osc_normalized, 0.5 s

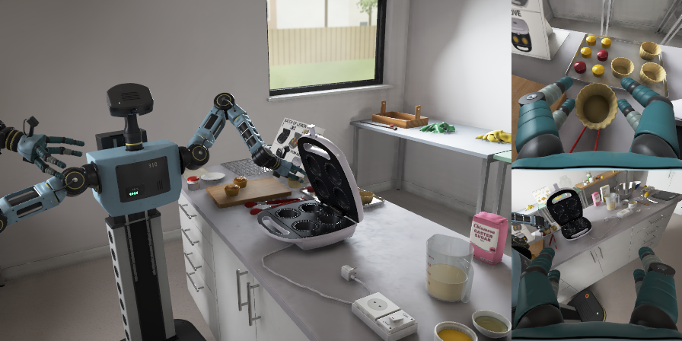R 317 -268 406, 45 79 -41, 79 -57 -22, 112, tips 19 -66 131, 19 66 131, -19 66 131, -19 -66 131. L 233 633 135, -5 82 -57, 100 7 1, 65, tips 19 41 131, 19 -41 131, -19 -40 131, -19 40 131. Base. Camera 1547 -449 700, -79 53 -30, 56 82 -5

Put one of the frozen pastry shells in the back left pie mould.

[0.004, -0.002, -0.001, 0.000, 0.000, 0.000, -1.00, 0.000, 0.000, 0.000, 0.000, 0.000, 0.000, 0.000, 0.000, 0.000, 0.000, 0.000, 0.000, 0.465, -0.529, 0.067, -0.001, 0.005, -0.253, -0.16, 0.000, 0.000, 0.000, 0.000, 0.000, 0.000, 0.000, 0.000, 0.000, 0.000, 0.011, 0.008, 0.000, 0.000, 0.000]
